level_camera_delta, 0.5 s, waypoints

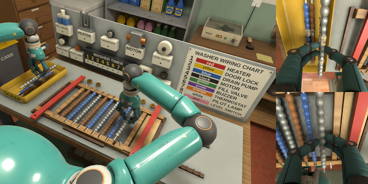R 26 637 585, 0 100 0, 91 -1 -41, 12, tips 0 -14 145, 12 15 146, -12 15 146. L -420 607 815, 1 100 0, 91 -1 -40, 11, tips 0 14 145, 12 -14 146, -12 -14 146. Base. Camera 710, 7 64 77, 99 -11 0

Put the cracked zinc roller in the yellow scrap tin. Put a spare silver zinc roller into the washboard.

R500500500500500500488t500513494i500488495m500489496 L456505523500500500489t500486493i500512496m500511496
